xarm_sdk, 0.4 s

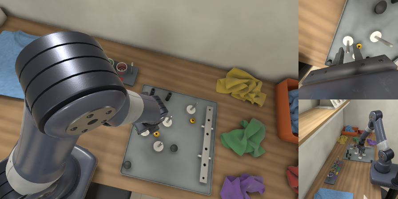R 323 -242 95, 0 0 -100, 73 -68 0, 30. Base. Camera 140 -228 812, 39 1 -92, 28 -95 11
arm.set_servo_cartesian([322.9, -242.4, 94.6, 180.0, -0.3, 46.9])
arm.set_gripper_position(233)
base.move(0.0, 0.0, 0.0)

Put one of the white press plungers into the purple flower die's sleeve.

arm.set_servo_cartesian([322.6, -242.4, 89.9, 179.9, -0.3, 46.9])
base.move(0.1, 0.1, 0.0)
